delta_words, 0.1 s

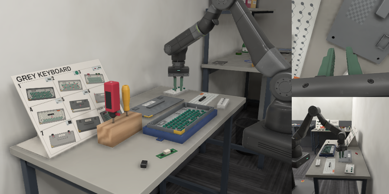R 168 383 1443, 0 100 -1, -100 0 8, 20. Base. Camera 448, -1 28 96, 100 2 0

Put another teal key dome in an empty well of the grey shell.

R left 3 down 2 away 52 tipaway 0 B500500500
